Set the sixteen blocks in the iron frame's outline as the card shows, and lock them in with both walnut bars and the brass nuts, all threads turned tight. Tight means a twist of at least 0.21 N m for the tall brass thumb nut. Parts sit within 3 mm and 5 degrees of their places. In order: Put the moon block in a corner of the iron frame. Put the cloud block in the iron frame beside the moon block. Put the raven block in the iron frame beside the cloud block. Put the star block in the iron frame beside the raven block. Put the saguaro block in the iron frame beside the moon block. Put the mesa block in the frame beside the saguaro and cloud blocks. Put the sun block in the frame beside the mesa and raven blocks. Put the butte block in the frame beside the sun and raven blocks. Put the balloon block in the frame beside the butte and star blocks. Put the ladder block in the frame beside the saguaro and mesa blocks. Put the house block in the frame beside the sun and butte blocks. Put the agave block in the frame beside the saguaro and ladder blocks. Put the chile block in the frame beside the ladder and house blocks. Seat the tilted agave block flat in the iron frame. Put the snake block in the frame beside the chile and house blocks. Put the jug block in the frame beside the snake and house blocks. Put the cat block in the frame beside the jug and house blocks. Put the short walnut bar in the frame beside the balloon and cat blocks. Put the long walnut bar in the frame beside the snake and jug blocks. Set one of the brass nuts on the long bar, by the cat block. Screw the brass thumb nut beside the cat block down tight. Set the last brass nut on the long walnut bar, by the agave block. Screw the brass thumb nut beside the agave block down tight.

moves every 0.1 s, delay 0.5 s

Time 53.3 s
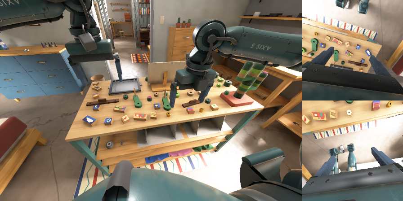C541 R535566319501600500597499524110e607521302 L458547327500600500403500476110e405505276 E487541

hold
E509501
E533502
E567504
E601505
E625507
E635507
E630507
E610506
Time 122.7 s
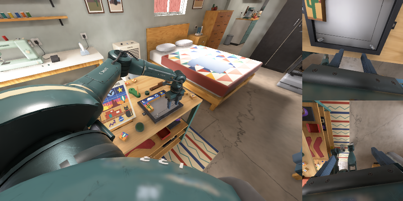C544 R595564256500600500578499437110e624520189 L536624365499600500585501553054e470542345 E539544

B506497502
B511495503
B515492505
B520490506
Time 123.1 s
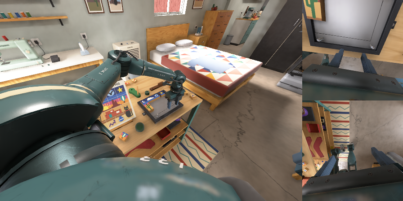C544 R595564256500600500578499437110e625520189 L537624365500600500585500553054e469543345 E539544

B524488508
B528487509
B531485510
B535482511
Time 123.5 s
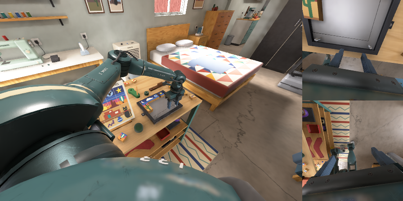C544 R595564256500600500578499437110e624520188 L537624365500600500585500553054e469543345 E539544

B539480513
B543479514
B547478515
B550476516
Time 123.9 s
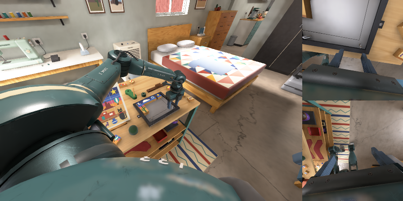C544 R595564256500600500578499437110e623520188 L537624365500600500585500553054e468543344 E539544

B553475517
B555473518
B558472519
B560471520
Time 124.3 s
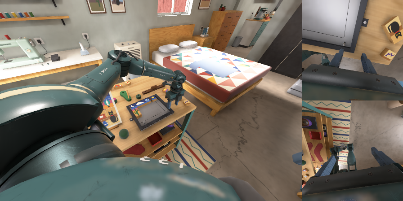C544 R595564256500600500578499437110e622520187 L537624365500600500585500553054e467543344 E539544

B563470520
B564469521
B566469521
B567468522
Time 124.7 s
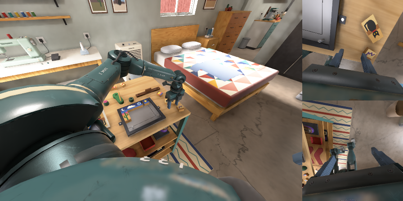C544 R595564256500600500578499437110e621520187 L537624365500600500585500553054e467542344 E539544

B568468522
B568467522
B569467522
B570467523
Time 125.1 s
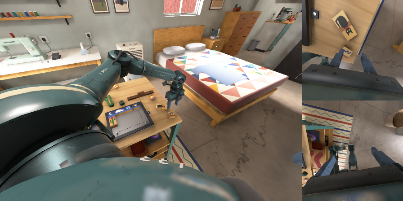C544 R595564256500600500578499437110e621520186 L537624365500600500585500553054e467543344 E539544

B569467523
B568467522
B568468522
B567468521
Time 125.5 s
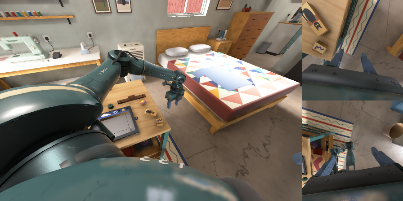C544 R595564256500600500578499437110e621520186 L537624365500600500585500553054e467543344 E539544

B566469521
B564469521
L500500500 B562470520
B559471519
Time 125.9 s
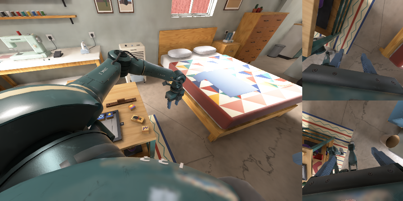C544 R595564256500600499578499437110e625520189 L537624365500600500585500553054e469542345 E539544

B557473518
B555474518
B552475517
B548477516
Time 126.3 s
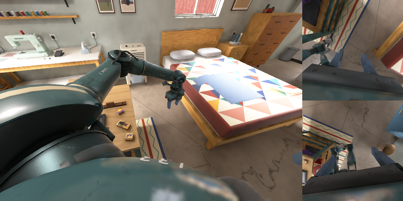C544 R595564256500600499578499437110e621520186 L537624365500600500585500553054e467542344 E539544

B545478515
B542480514
B538481512
B534483511
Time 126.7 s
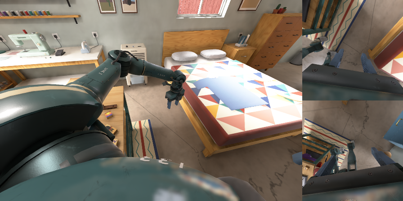C544 R595564256500600499578499437110e624520189 L537624365500600500585500553054e469543345 E539544

B530485510
B526487508
B522489507
B518491506
